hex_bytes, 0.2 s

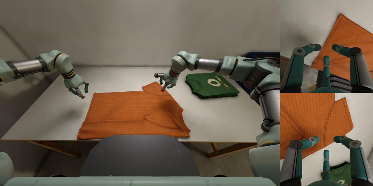R 171 466 476, -12 96 25, 51 -16 85, 45, tips 0 -30 146, 27 16 147, -26 15 146. L -374 468 410, 0 100 0, 50 0 87, 35, tips 0 26 146, 22 -12 145, -22 -12 145. Base. Head 0 48. Camera 1391, 0 75 67, 100 0 0

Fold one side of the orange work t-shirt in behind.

88B87E8587F082B818AD4800800800800800800800800800847883839800800800C2180080C8068098018007FC802800800800800800800
